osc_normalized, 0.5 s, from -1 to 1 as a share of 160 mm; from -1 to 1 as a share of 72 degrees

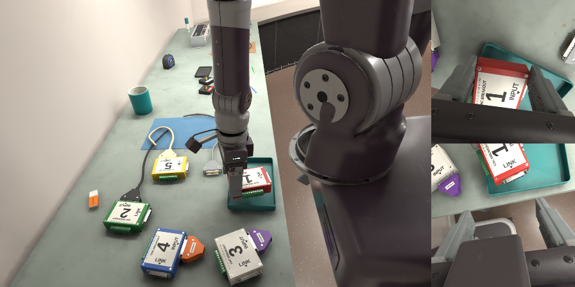R 228 195 127, 2 58 -82, 100 -3 0, 86. L 232 356 73, -2 6 -100, 97 24 0, 69. Camera -245 310 555, 79 12 -61, 8 -99 -10

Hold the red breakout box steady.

[0.011, 0.261, -0.068, 0.000, 0.000, 0.000, -0.83, 0.030, -0.100, 0.017, -0.002, 0.004, -0.195, -0.28]
